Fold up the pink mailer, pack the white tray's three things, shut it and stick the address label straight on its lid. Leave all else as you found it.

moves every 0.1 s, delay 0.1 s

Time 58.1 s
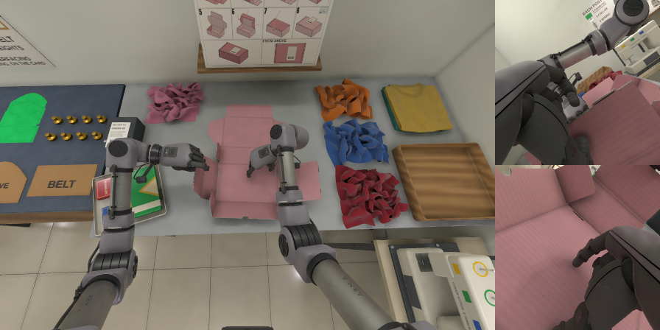C569 R512689315496600493403495478053t515499624i524590626m505544574r489540566l473538559e533639248 L462659308559581497420559504023t515480608i523426610m505456574r489460566l473462560e415643234 E500569

L478506523t500501500
Rt501523501 L475506526500500501500
Rt501523500 L479505529500500505500
Rt501524500 L485503531500500510500
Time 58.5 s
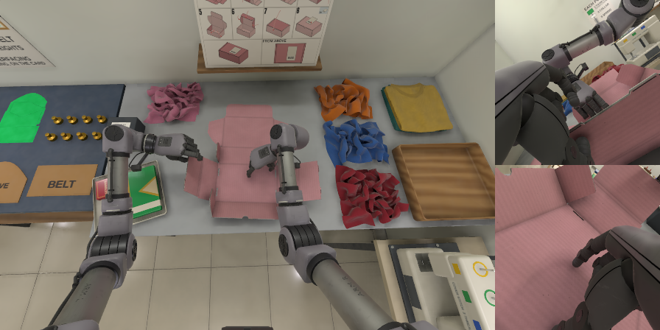C569 R512689315496600493402495479053t515499624i524590626m505544574r489540566l473538559e533639248 L453661320557582497418557504024t515481608i523426610m505456574r489460566l473462560e415637246 E500569

L490501532501500512500
Rt501524500 L493501533501500513500t500499500i500502500
Rt501524500 L500503522501499511500t500498500
L508505509501499509500t501494499i500505498m500500498r500499499l500500498
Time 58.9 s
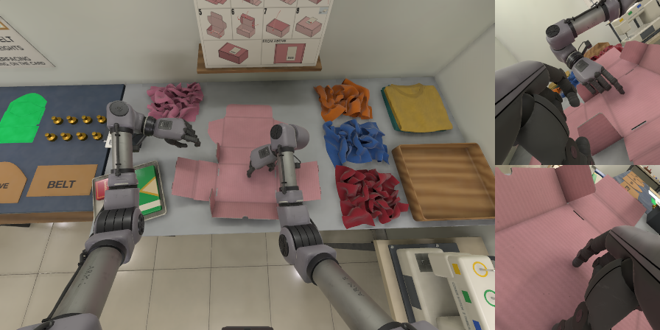C569 R512689315496600493402495479052t516500624i524590626m505544574r489540566l473538559e533639248 L451662333544590498410544504023t515480608i523428610m505456574r489460566l473462560e422630259 E500569

Rt501525500 L512507502501498508500t500499500i500501500m500500501r500499500l500501500
L513507501501498507500t500497499i500503499m500500499r500500499l500500499
Rt501526500 L513506502501498507500t500501501i500499501m500500501r500500501l500500501
L512507502501498507500
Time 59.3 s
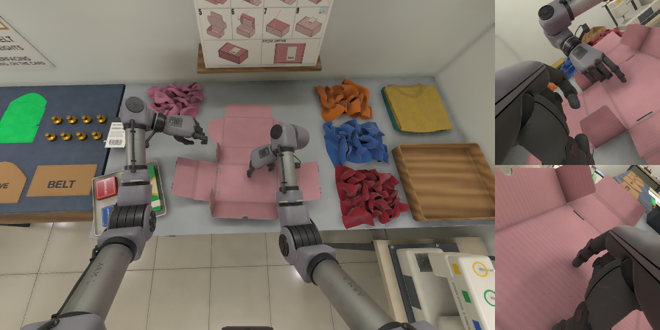C569 R512689315496600493402495479051t515500624i524590626m505544574r489540566l473538559e533639248 L456665335534594500406534502018t516477608i523430609m505456574r489460565l473462559e429632259 E500569

Rt501527500 L512507502501498507500r500500501
L512507502501498507500t500501500
Rt501527499 L512506502501498507500
L513507502501498507500
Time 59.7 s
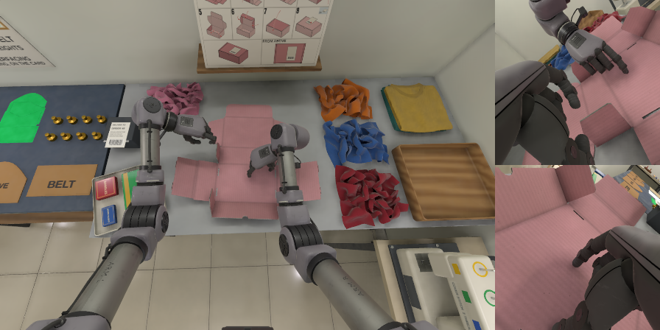C569 R512689315497600493402495479051t515501624i524590626m505544574r489540566l473538559e533639248 L462668337525597502403525500020t516478609i523429610m505456574r489460566l473462560e436633260 E500569

L513507501501498507500
Rt501527499 L511506501500498507500
Rt501527499 L506504500500498505500
hold
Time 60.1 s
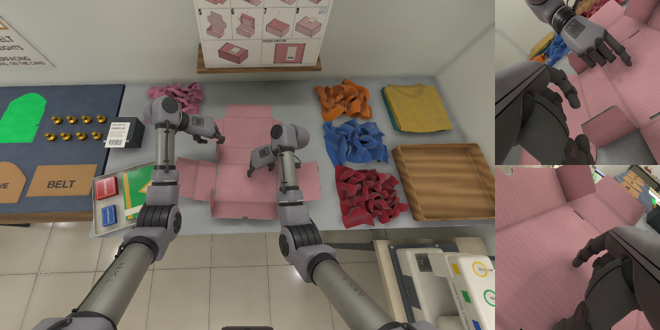C569 R512689315497600493402495479050t515502624i524590626m505544574r489540566l473538559e533639248 L467670338516599503401516497020t516478608i523429610m505456574r489460566l473462560e444633260 E500569

hold
Rt502528499
L497501498
hold
L498504497t500499500i500501500
Rt502528498 L500512497t500496499i500503499m500500499r500500499l500500499
